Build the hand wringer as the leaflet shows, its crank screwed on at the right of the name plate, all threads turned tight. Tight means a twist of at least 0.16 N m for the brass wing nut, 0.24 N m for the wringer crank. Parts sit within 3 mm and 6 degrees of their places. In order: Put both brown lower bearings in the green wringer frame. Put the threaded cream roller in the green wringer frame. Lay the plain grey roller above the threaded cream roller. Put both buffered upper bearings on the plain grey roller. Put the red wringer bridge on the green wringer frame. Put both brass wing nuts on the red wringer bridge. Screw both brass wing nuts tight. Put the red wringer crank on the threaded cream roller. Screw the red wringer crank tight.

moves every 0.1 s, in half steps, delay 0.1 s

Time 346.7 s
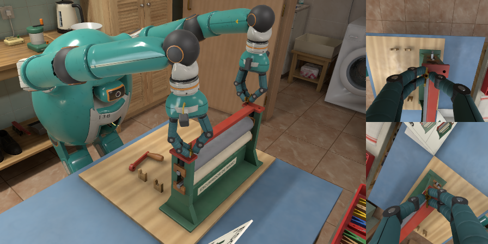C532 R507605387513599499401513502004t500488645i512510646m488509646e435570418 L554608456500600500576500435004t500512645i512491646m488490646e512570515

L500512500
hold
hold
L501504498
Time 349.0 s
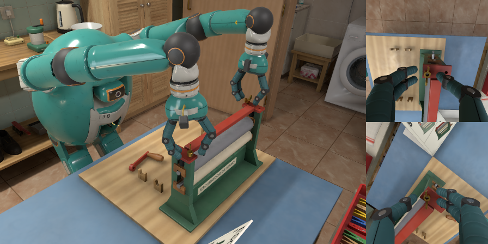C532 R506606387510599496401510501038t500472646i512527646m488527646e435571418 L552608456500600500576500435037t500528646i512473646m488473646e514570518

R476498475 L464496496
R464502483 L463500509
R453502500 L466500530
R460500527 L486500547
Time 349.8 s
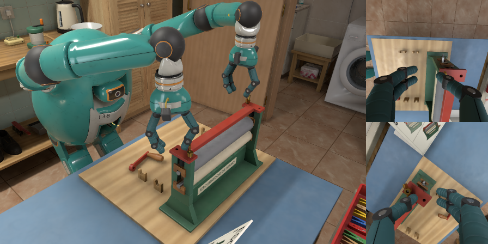C532 R498606392507600495400507501037t500473645i512527646m488527646e423568410 L549607465500600500576499435036t500527645i512473646m488473646e522566534

R546502473 L519500451
R518502453 L484500450
R489500450 L460500467t500502501
R465500467 L453498497t500502501
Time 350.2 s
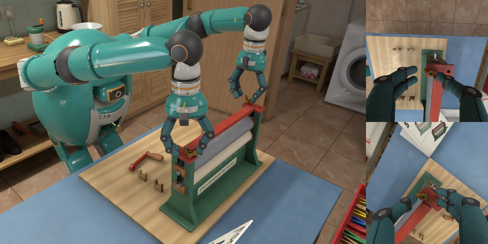C532 R505606386507600496400507501038t500472645i512527646m488527646e436570420 L550608457500600501576501435037t500528645i512473646m488473646e515569520

R452500490 L456500523
R456500519 L479500543e531480570
R471500542e443480470 L506500552
R503498548 L534500536t500498499
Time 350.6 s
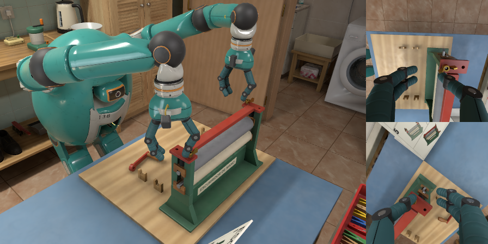C532 R496606386507600495400507501039t500471646i512527646m488527646e425569411 L544607462501600500576500434040t500530646i512473646m488473646e520565530

R533498542 L550502511
R550502515 L548502479
R551502482 L529502454
R526502459 L493500450
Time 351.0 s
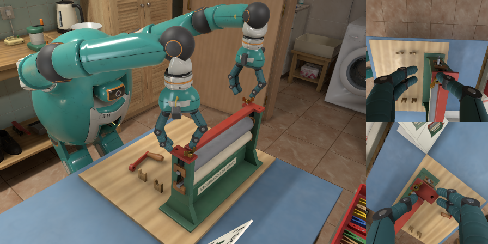C532 R503606392507600495400507501037t500473645i512527646m488527646e428568414 L553607462500600500576500435036t500527645i512473646m488473646e520567529

R499500451 L466500459
R471498459 L452498488t500501501
R454500480 L450500516
R453500511 L473500542
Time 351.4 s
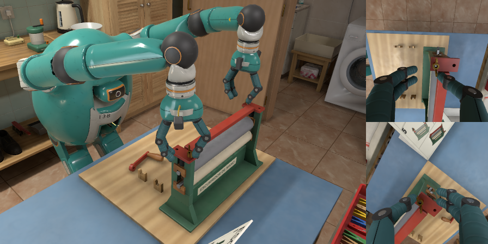C532 R501606383507600495400507501038t500471646i512527646m488527646e435570418 L546608457500600501576500435039t500529646i512473646m488473646e516567522

R464500538 L499500553
R496500549 L530500539
R526500548 L549500517t500498499
R547500523t500501500 L549502486
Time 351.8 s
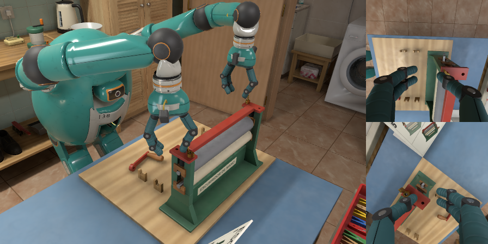C532 R497606390507600494400507501037t500472645i512527646m488527646e422567410 L547607465500600500576500434037t500528646i512473646m488473646e521565534

R552500489 L533502458
R533502463t500499500 L500500449
R507502448 L473500456t500502501
R476500457t500498500 L455498483
